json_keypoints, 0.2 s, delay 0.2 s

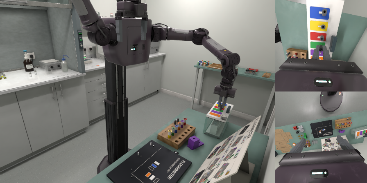R 392 -266 587, 0 0 -100, 0 100 0, 110. L 584 298 175, 0 0 -100, 98 17 0, 12. Base. Camera 904 -712 639, -68 63 -38, 68 74 2
{"right": {"points": [391.8, -266.5, 706.6, 391.7, -331.4, 586.5, 391.7, -201.4, 586.7]}, "left": {"points": [584.4, 297.8, 295.4, 599.5, 300.9, 175.4, 568.3, 295.4, 175.5]}, "base": [0.0, 0.0, 0.000]}

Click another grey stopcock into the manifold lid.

{"right": {"points": [390.0, -267.6, 706.9, 389.9, -332.3, 586.8, 389.9, -202.3, 587.0]}, "left": {"points": [582.9, 297.8, 274.1, 595.6, 300.5, 154.1, 569.3, 295.9, 154.1]}, "base": [0.1, 0.0, 0.000]}
